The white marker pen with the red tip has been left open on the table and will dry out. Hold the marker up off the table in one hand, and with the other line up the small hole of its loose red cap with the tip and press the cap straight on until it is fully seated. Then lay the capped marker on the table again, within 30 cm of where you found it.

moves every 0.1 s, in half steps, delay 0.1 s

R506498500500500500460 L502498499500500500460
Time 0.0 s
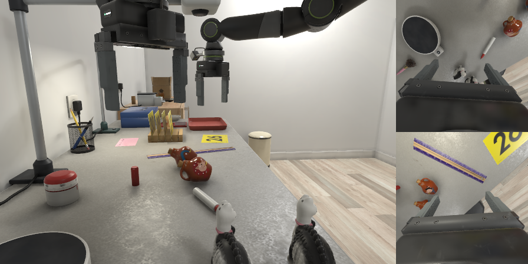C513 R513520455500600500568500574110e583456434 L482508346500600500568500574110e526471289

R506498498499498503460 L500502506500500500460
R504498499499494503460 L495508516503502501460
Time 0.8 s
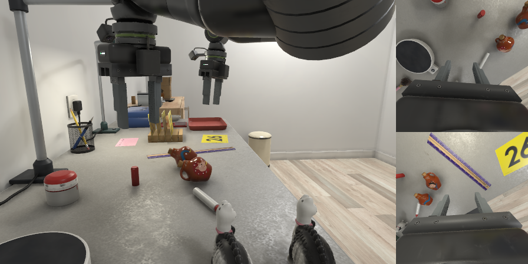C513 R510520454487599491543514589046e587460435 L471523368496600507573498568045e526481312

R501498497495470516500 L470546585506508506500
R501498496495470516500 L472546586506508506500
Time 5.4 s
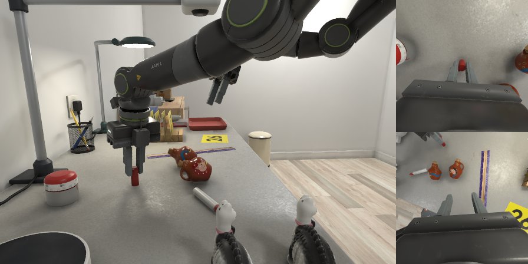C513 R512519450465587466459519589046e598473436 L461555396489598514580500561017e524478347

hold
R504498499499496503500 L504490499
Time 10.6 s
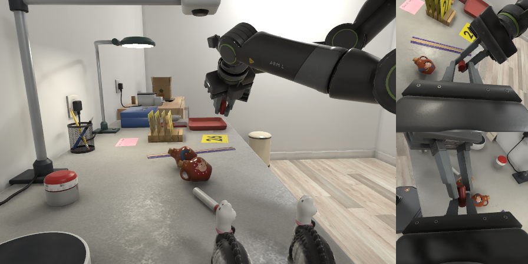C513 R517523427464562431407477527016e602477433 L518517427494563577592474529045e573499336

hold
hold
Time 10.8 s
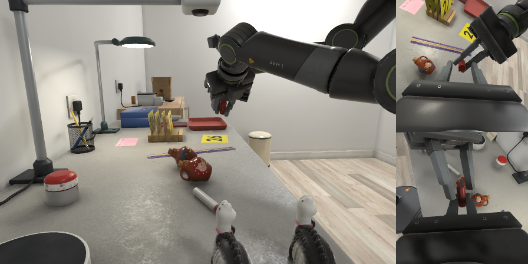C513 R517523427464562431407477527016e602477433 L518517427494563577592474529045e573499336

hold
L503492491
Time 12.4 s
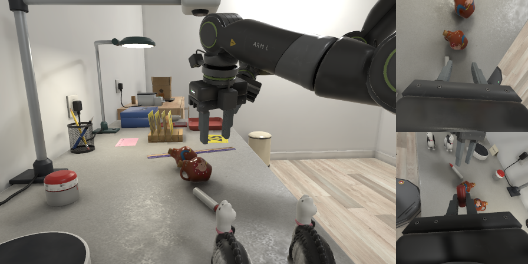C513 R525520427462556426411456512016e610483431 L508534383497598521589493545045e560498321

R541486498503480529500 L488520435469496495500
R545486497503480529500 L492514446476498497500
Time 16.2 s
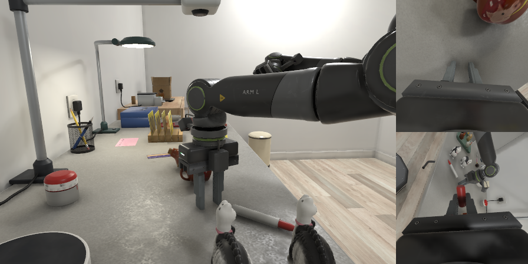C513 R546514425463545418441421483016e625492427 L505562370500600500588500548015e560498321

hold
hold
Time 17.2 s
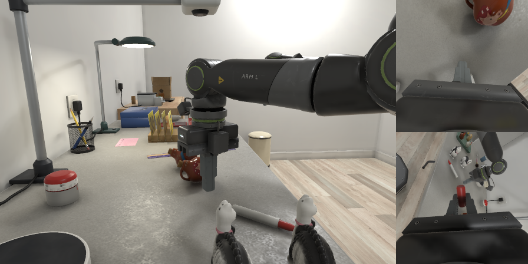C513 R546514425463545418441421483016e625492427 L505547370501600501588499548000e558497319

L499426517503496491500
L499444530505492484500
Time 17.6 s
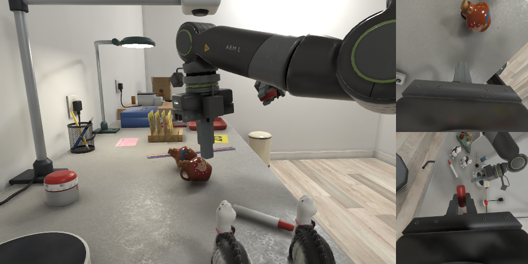C513 R546514425463545419441421483016e625492427 L504536378515599506583484554000e549495322

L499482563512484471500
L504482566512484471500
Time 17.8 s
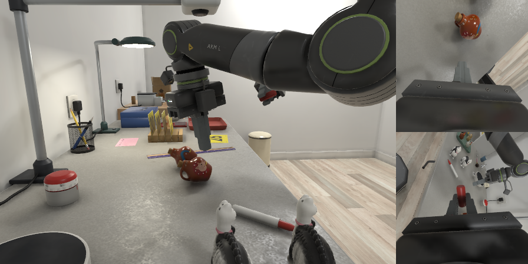C513 R545514425463545419441421483016e625492427 L504535383523597510578476557000e543492327

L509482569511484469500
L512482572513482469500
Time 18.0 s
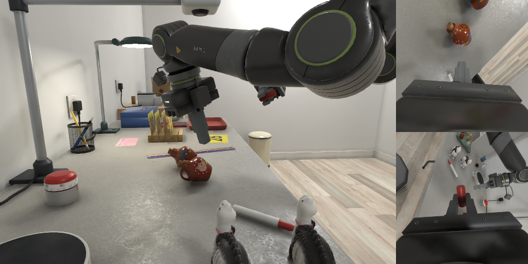C513 R546514425463545419441421483016e625492427 L505532393536592518569461561000e539490331

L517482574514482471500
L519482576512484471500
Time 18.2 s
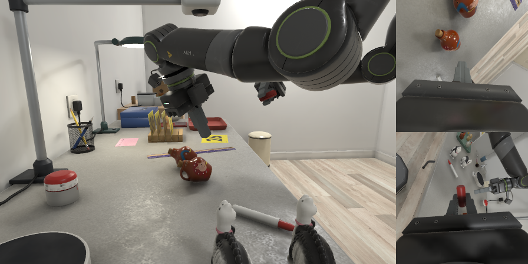C513 R545514425463545419441421483016e625492427 L506531402545586525560451563000e536488336

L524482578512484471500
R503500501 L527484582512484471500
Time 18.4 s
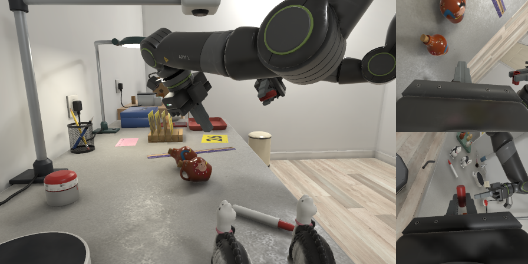C513 R545514425463545419441421483016e625492427 L509529410553579531549442564000e534487341

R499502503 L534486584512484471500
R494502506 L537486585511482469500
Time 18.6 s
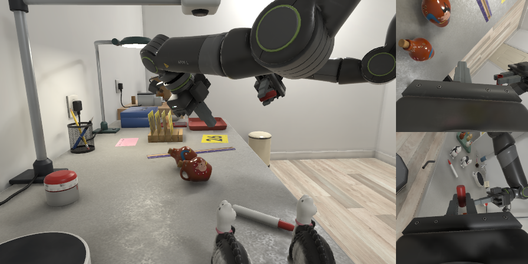C513 R545514425463545418441421483016e625492427 L512528418558573536541435564000e534485347

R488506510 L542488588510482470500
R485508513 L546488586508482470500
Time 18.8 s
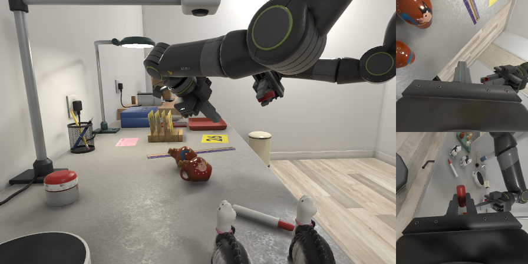C513 R544515426463545418441421483016e624491429 L516527427564564543528429564000e534483353

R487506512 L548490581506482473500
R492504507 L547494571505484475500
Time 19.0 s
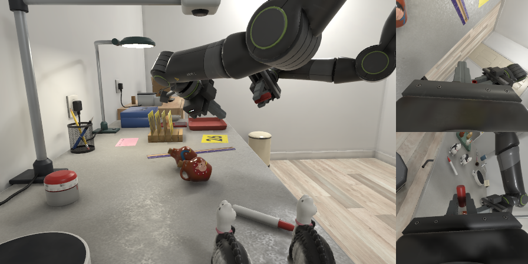C513 R542516428463545418441421483016e623490431 L523526439568554550513424564000e535482358

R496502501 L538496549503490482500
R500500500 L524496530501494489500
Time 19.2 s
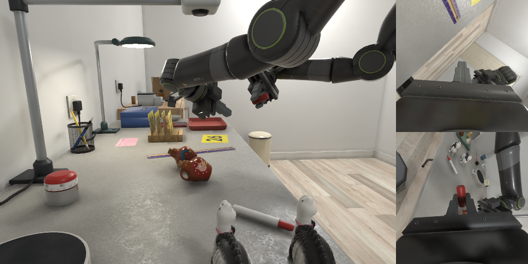C513 R541517428463545418441421483016e622490431 L526526443569550552507424564000e537481362

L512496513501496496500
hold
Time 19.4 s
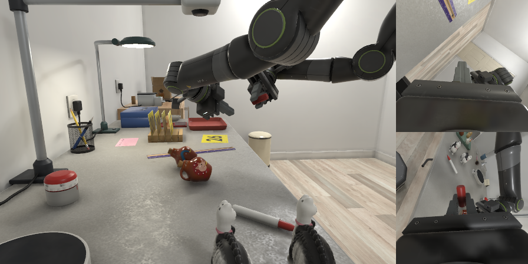C513 R541517428463545418441421483016e622490431 L527526445569548553504423564000e537481363

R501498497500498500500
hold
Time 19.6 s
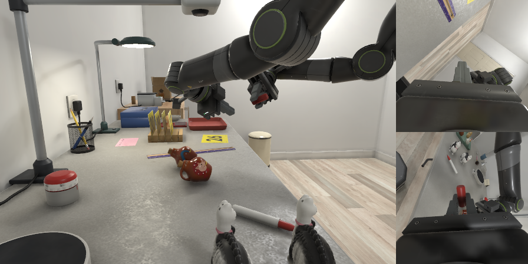C513 R541517428464545418441421483016e622490431 L527525445569548553504423564000e537481363

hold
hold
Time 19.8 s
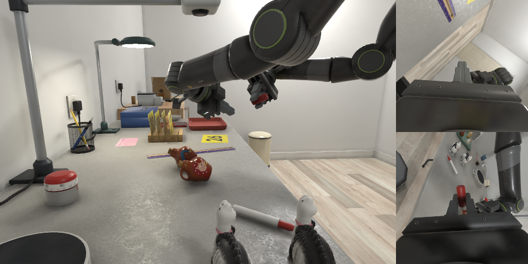C513 R541517428464545418441421483016e622490432 L527526445569548553504423564000e537481363

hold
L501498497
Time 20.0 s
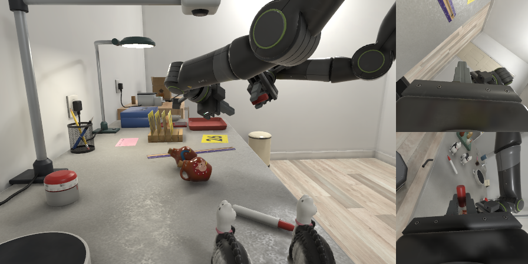C513 R541517428464545418441421483016e622490431 L527526445569548553504423564000e537481363

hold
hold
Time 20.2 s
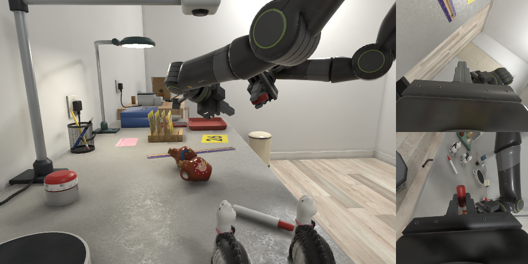C513 R541517428464545418441421483016e622490431 L527526445569548553504423564000e537481363

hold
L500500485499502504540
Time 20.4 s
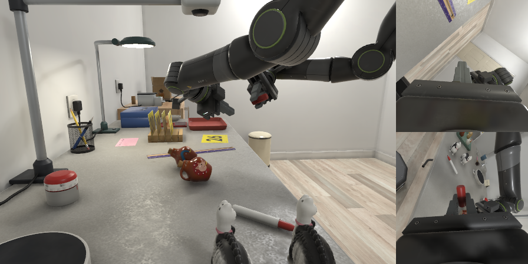C513 R541517428464545418441421483016e622490431 L527526445569549553505423564000e537481363

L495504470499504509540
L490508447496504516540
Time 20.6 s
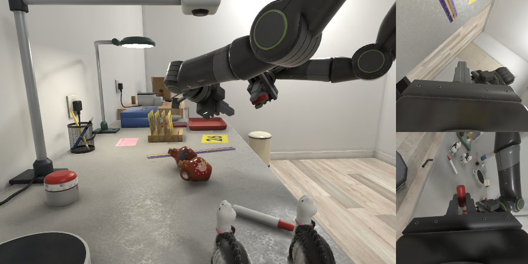C513 R541517428464545418441421483016e622490431 L526526442568551552508424564000e538482361

L488510426494506521540
L488514407489508526540
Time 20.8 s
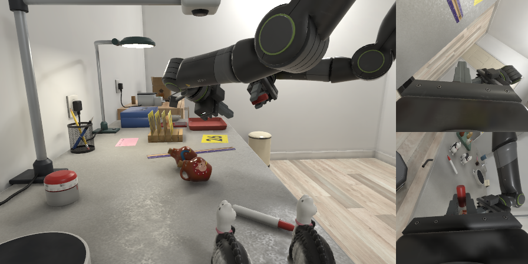C513 R541517428464545418441421483016e622490431 L524528431564560548518427567016e540486354

L490514399488508529536
L493516395486506529500
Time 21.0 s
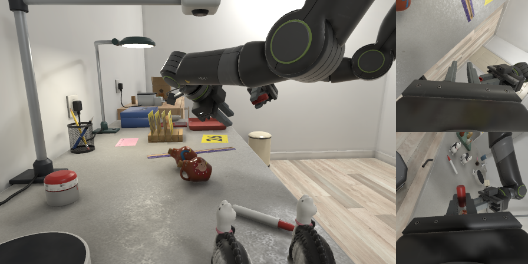C513 R541517428464545418441421483016e622490431 L523529423559567545525432569038e542490346

L495516397484506530500
L500514398482506531500
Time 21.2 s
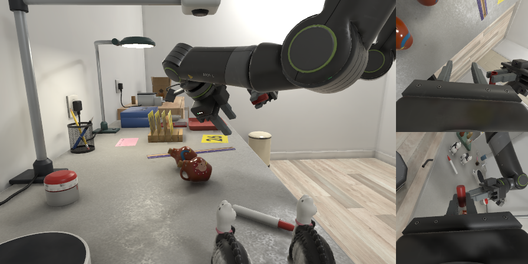C513 R541517428464545418441421483016e621490432 L522531411551576540534440572045e546493338

L504512398482504531500
L506510398482502529500
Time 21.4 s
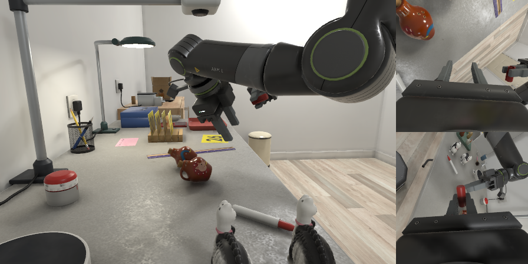C513 R541517428464545418441421483016e621490432 L522533400542584533542449575045e551495330

L510510398482502529500
L513510400480502529500
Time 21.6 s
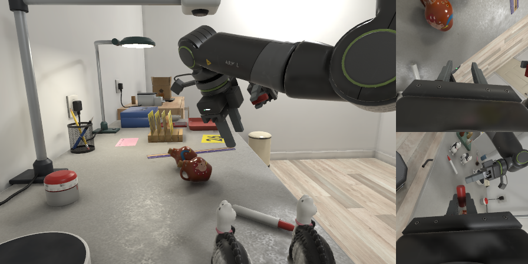C513 R541517428464545418441421483016e621490432 L523534385530592525549463579045e556497322

L513508400479502527500
L515508401479502527500
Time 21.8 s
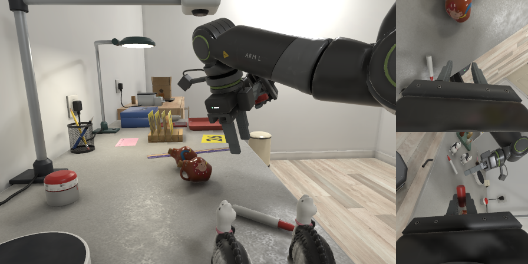C513 R541517428464545418441421483016e621490432 L524535374520596518553474581045e562497315

L518510402479502527500
L520508410478502524500
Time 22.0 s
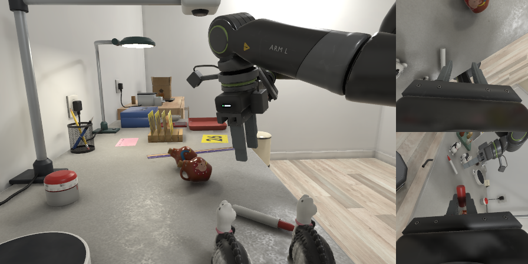C513 R541517428464545418441421483016e621490432 L526536363510599510555486582045e569497308

L518508421481500520500
L514506443486500515500
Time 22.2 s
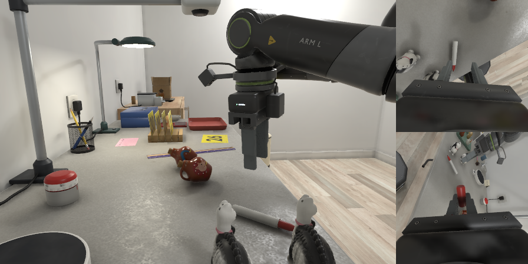C513 R541517428464545418441421483016e621490432 L527537357504600505556494583045e576497303

L510504465490502507500
L505502484495502504500
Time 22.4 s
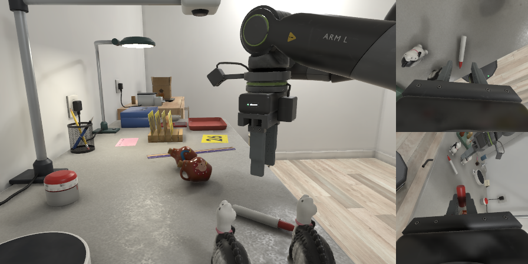C513 R541517428464545418441421483016e621490432 L528537352501600501556499583045e579497302

hold
hold
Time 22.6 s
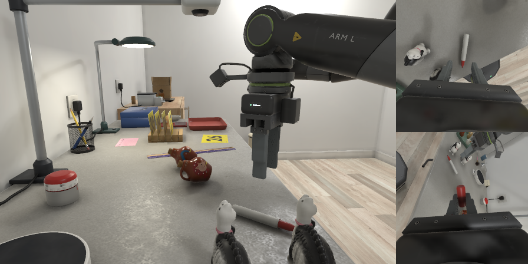C513 R541517428464545418441421483016e621490432 L528537352500600500557500582045e580496301

hold
hold
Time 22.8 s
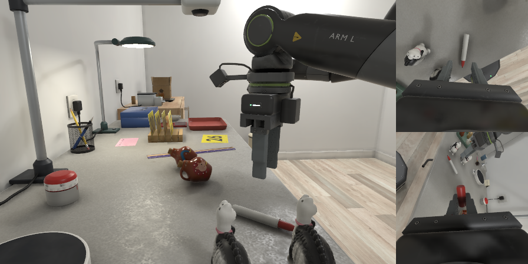C513 R541517428464545418441421483016e621490432 L528537352500600500557500582045e580496302

hold
L503500501
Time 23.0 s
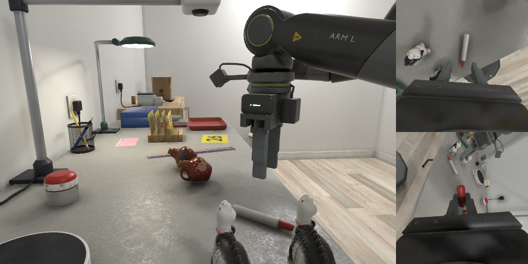C513 R541517428464545418441421483016e621490432 L528537352500600500557500582045e580496302

hold
hold
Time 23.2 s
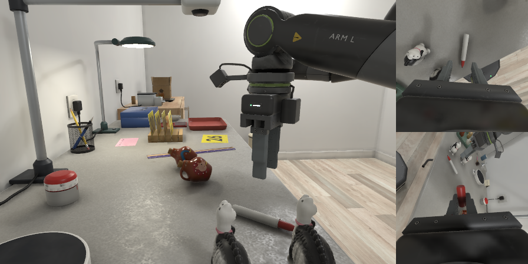C513 R541517428464545418441421483016e621490432 L528538352500600500557500582045e580497302

hold
L503512501
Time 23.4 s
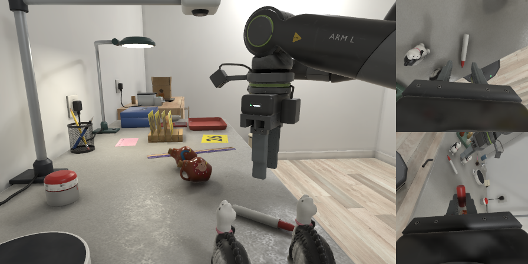C513 R541517428464545418441421483016e621490432 L528538352500600500557500582045e580497302

L501528504
L502548506
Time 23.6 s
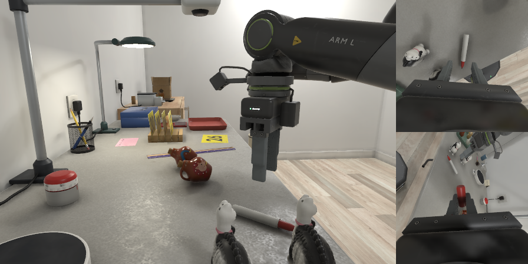C513 R541517428464545418441421483016e621490432 L528542353500600500557500582045e581497303

L502564508500502500500
L504570507
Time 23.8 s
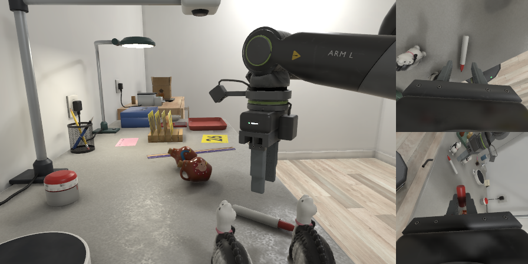C513 R541517428464545418441421483016e621490432 L528548353500600500557500582045e583497304

L504568505500502500500
L503552501
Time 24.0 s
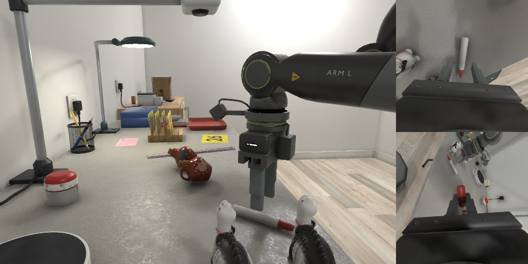C513 R541517428464545418441421483016e621490432 L528556354501600500558500582045e584498306

L503536501501502502500
L503522501
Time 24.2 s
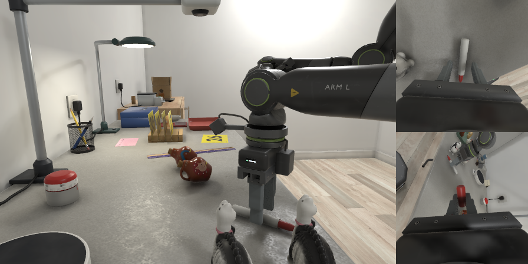C513 R541517428464545418441421483016e621490432 L528561354500600500558500581045e584498307

L502510499
L502504499
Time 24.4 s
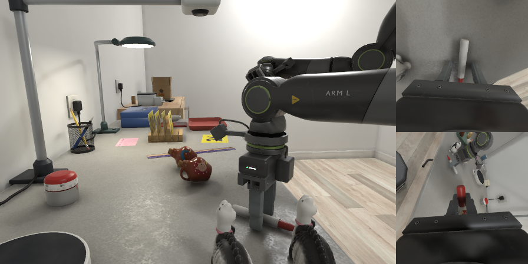C513 R541517428464545418441421483016e621490432 L528562354500600500558500581045e584498307

L502500499
hold
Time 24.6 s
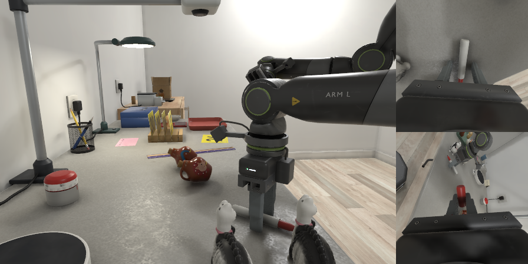C513 R541517428464545418441421483016e621490432 L528562354500600500558500581045e584498307

L502498499500500500460
L502498499500500500460
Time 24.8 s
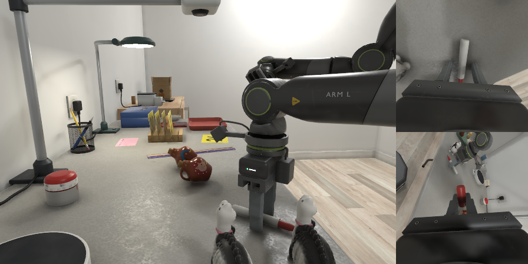C513 R541517428464545418441421483016e621490432 L528562354500600500558500581045e584498307

L502498499500500500460
hold
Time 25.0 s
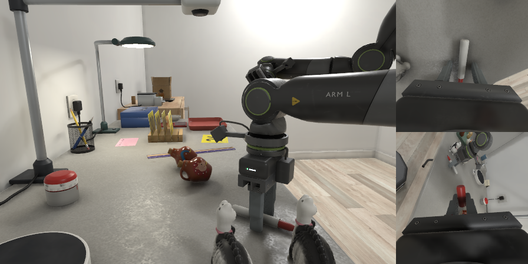C513 R541517428464545418441421483016e621490432 L528562354500600500558500581045e584498307

hold
L502498499500500500462
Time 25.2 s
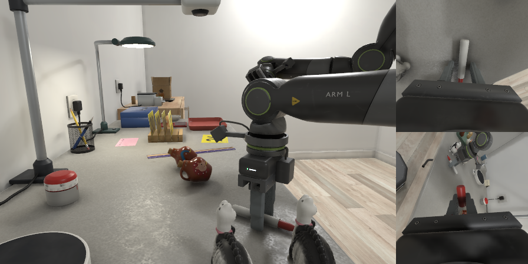C513 R541517428464545418441421483016e621490432 L528562354500600500558500581024e584498307

hold
hold
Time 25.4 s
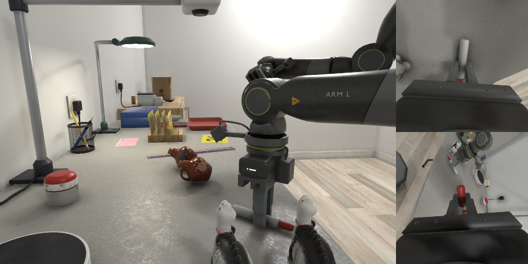C513 R541517428464545418441421483016e621490432 L529562354500600500558500581016e584498307

hold
hold
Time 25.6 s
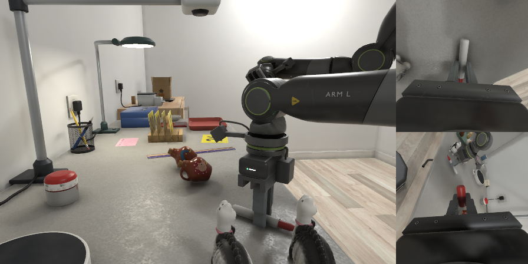C513 R541517428464545418441421483016e621490432 L528562354500600500558500581016e584498307

R506490492496500499500 L500492500
R512482484491500497500 L500480500
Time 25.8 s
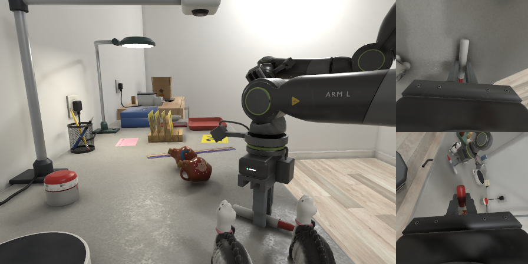C513 R541515427464543417440421485016e621490431 L528561354500600500559500581016e584498307

R514478477488498495500 L502460499
R515476474486496496500 L503440501
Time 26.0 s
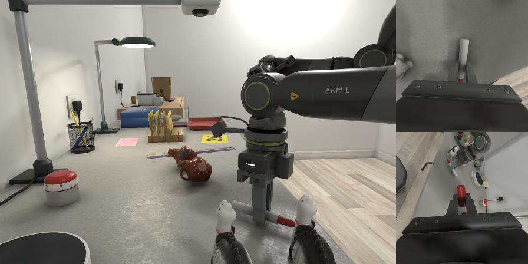C513 R542514425465541416439422487016e622490430 L528558354500600500559500581016e584498306

R513480481489498497500 L501422504500498500500
R509488489 L499412511501498497500
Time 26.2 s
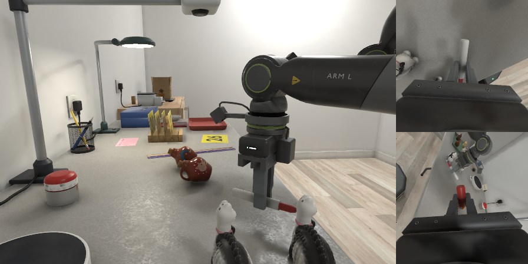C513 R544511423467537413438422490016e622491429 L528547355500600501558499582016e583497306

R505494494497498499500 L498420526506496492500
R502498499 L495436545510494484500
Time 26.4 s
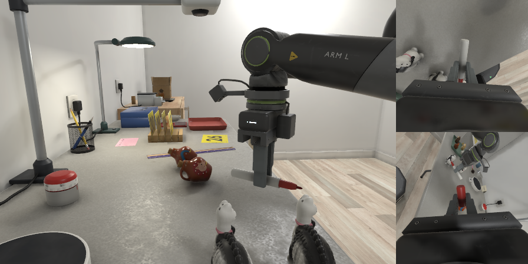C513 R544511422468537413438422490016e622491428 L528538358504600503556495583016e579498306

L490456568514492477500
L486470584515490472500
